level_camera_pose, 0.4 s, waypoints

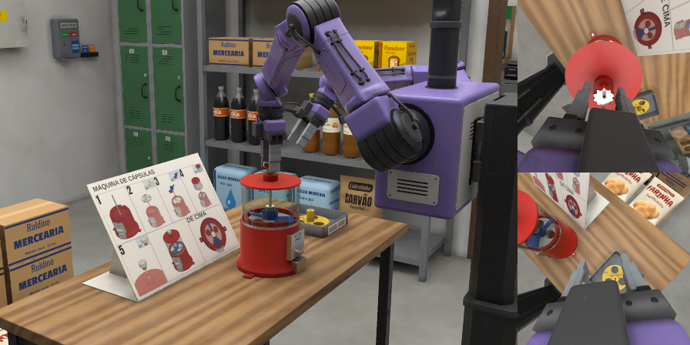R 116 375 1861, -54 82 -19, -32 0 95, 60. L 30 383 1583, 0 100 0, -34 0 94, 47. Base. Camera 1420, 0 25 97, 100 0 0
R529594715446582481468500595060 L508596646500600500466500594047 B500500500

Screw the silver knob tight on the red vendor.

R529593715 L508596646500600500450500587007 B501500500
